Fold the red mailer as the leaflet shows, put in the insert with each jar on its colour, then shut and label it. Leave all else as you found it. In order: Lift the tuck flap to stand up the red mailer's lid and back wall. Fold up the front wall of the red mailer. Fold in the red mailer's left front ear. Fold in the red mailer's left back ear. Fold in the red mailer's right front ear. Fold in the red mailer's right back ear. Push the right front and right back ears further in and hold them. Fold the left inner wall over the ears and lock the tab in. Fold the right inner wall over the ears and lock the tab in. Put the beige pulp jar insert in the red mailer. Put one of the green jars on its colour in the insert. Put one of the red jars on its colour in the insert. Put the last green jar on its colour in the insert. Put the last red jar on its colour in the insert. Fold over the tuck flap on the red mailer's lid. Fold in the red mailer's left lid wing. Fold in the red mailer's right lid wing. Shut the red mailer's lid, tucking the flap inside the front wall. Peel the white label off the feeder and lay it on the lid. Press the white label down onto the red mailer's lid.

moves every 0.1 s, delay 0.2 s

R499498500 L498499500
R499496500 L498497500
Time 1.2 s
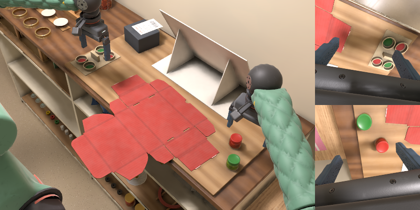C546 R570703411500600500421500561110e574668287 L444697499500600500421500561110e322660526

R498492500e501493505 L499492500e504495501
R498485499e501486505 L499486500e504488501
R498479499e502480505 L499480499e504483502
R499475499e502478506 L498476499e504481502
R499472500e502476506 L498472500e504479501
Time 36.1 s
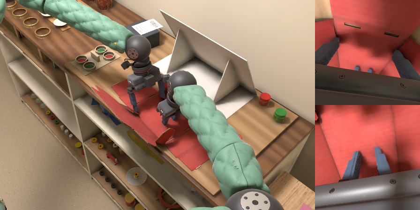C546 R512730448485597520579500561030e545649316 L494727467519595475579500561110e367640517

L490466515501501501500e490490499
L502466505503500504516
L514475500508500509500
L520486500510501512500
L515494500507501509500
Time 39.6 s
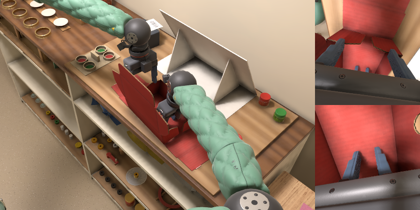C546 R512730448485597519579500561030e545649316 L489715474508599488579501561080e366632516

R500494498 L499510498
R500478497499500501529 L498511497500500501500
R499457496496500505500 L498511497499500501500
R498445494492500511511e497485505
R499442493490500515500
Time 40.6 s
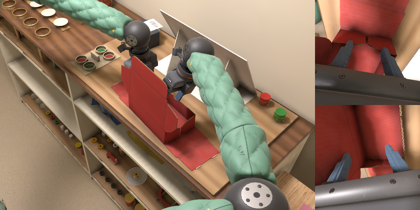C546 R510701443463593502576529559070e544640317 L489717474509599489579500562057e366633516

R479502482e502500492
R481504485
R487503490
R497500497
R510497507499501501500
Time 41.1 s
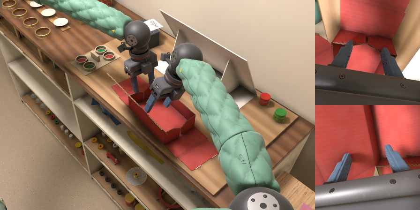C546 R500701435462593501575530559069e546639311 L489717474509599489579500562057e366633516

R521496512498503500500
R526502506496510498500
R525509495494519495500
R525515482491528493500
R525517476490534492500e501485484
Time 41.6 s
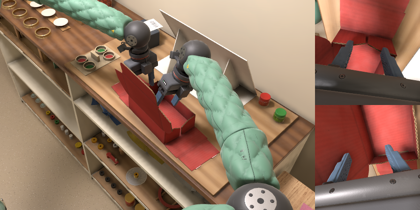C546 R508702438464593501581532549070e545639313 L489717474509599489579500562057e366633516

R527519473490538491500e500482483
R526520473491538492500
R526521473492538492500
R526521473493539492500
R526520473495540492500
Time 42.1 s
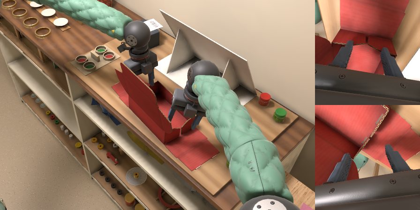C546 R522712426479598503596521485070e546630303 L489717474509599489579499562057e366633516

R525519474496538492500e499490488
R522517477497533493500e499492491
R516513483499526495500e499495496
R509507490500515497500
hold
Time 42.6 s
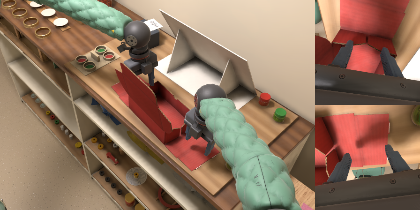C546 R535723414495600504568507427070e546624293 L489717474509599489579499562057e366633516

hold
hold
R500508498
R500517498
R500518499
R499512500
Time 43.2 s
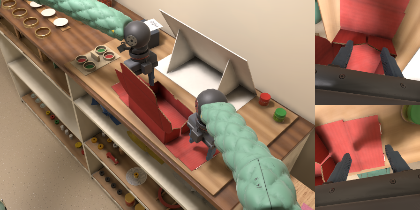C546 R537725412497600505561506421070e545623292 L489717474509599489579499562057e366633516

R499506499
R499501500
R497500502500500500500
R495500505
hold
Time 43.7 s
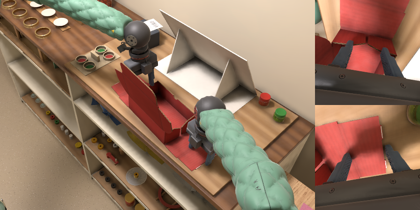C546 R537731412497600504562505421070e546626293 L489717474509599489579499562057e366633516

R498499502
R498495502
R497489502
R496482504
R494478506
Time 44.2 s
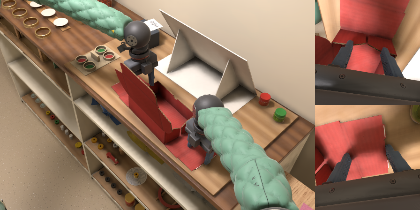C546 R536731413497600503561504421072e546626295 L489717474509599489579500562057e366633516

R491478510
R489480514
R486484518e497497517
R485491518e497499519
R489498513
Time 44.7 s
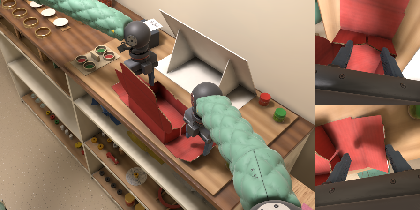C546 R534721416498600503561504421072e544621297 L489717474509599489579499562057e366633516

R495502505
R504496492502500503500
R512490479502500506473
R518491463502501513500
R520498453500502520460
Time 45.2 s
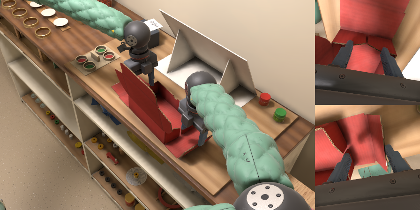C546 R531717420497600502561504421070e543618300 L489717474509599489579500562057e366633516

R521505451499502522473
R519508456499501520483e507532465
R510516473499501514500
R502525490499501507496
R494528504
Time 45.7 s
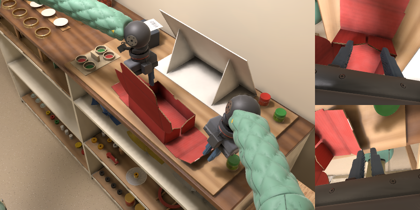C546 R542717398467594502555522419013e548631276 L489717474509599489579500562057e366633516

R491524511
R493514509
R496504505
R493495508
R487491515
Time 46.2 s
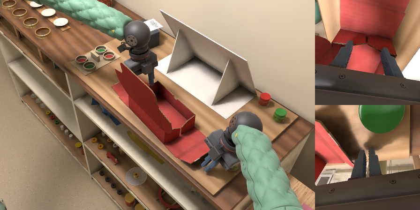C546 R540729399461592501553524419007e549639278 L489717474509599489579500562057e366633516

R485487519e499495523
R484483520500500500514
R485479518499499501500
R487474515498499501528
R487472516497500501500
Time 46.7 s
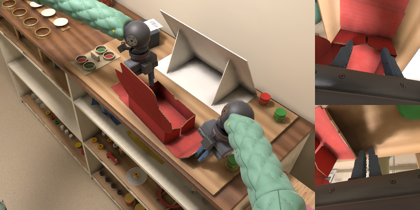C546 R534724406461592502553524419007e549636285 L489717474509599489579500562057e366633516

R485473518497500501518
R482479522497499501500
R480487525496499501500
R479495527496499501500e495501539
R480502526497499501500e494502540
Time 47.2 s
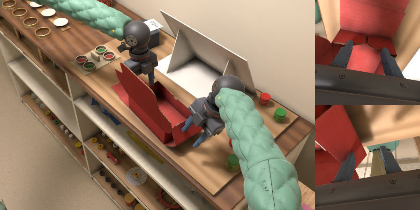C546 R527711416459591496554521418051e547630295 L489717474509599489579499562057e366633516

R485507522497499501500e495508535
R489509519497499501500e495511532
R494507511
hold
R501500498
